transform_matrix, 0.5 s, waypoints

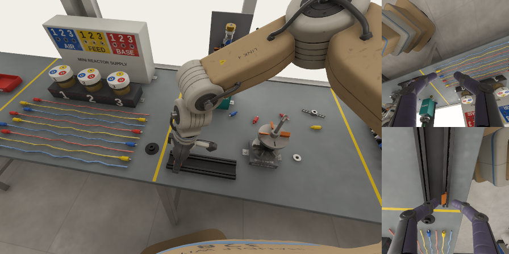R 363 -43 48, 7 17 -98, -91 41 0, 24, tips 0 -21 147, 0 20 147. L 337 310 269, 18 -18 -97, 71 70 0, 33, tips 0 25 146, 0 -25 147. Base. Head -14 52. Camera 93 -16 567, 60 -15 -79, -24 -97 0
right matrix: -0.401 -0.913 0.072 0.363 -0.898 0.407 0.167 -0.043 -0.182 0.002 -0.983 0.048; gripper: 0.024; thumb: 0.000 -0.021 0.147; index: 0.000 0.020 0.147
left matrix: -0.680 0.710 0.183 0.337 0.686 0.704 -0.185 0.310 -0.260 0.000 -0.966 0.269; gripper: 0.033; thumb: 0.000 0.025 0.146; index: 0.000 -0.025 0.147
base: 0.000 0.000 0.000
head: -0.245 0.906

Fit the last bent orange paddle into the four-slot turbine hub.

right matrix: -0.401 -0.913 0.080 0.363 -0.896 0.409 0.172 -0.042 -0.190 -0.003 -0.982 0.030; gripper: 0.025; thumb: 0.000 -0.022 0.146; index: 0.000 0.021 0.147
left matrix: -0.678 0.712 0.186 0.337 0.687 0.703 -0.187 0.310 -0.263 0.001 -0.965 0.269; gripper: 0.034
base: 0.000 0.001 -0.001
head: -0.246 0.903
